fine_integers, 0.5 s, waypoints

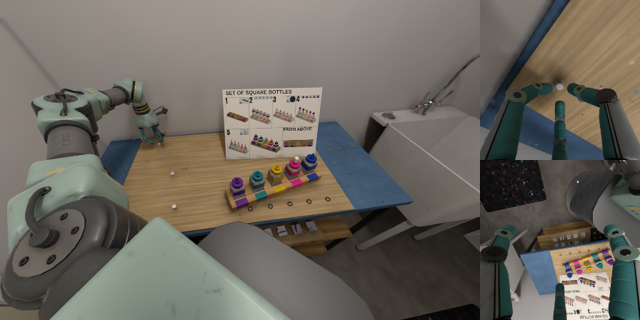R 269 -231 439, 0 0 -100, 0 100 0, 142, tips 0 -82 147, 71 41 147, -71 41 147. L 384 713 56, -1 0 -100, 37 -93 0, 28, tips 0 22 146, 19 -11 147, -19 -11 146. Base. Head 32 47. Camera 91 45 560, 57 36 -73, 54 -84 0
26896,-23138,43871,-25,-31403,-1,14210,0,-8185,14667,7075,4083,14672,-7072,4081,14673,38372,71329,5615,30861,5853,-99,2793,0,2215,14619,1913,-1120,14659,-1865,-1085,14638,0,0,0,5652,8199

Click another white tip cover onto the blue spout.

26889,-23145,43873,-26,-31400,-26,14210,0,-8180,14669,7068,4079,14675,-7068,4079,14675,38633,71323,2445,30884,5857,10,2812,0,2135,14597,1865,-1116,14591,-1896,-1094,14650,11,9,-3,5649,8199
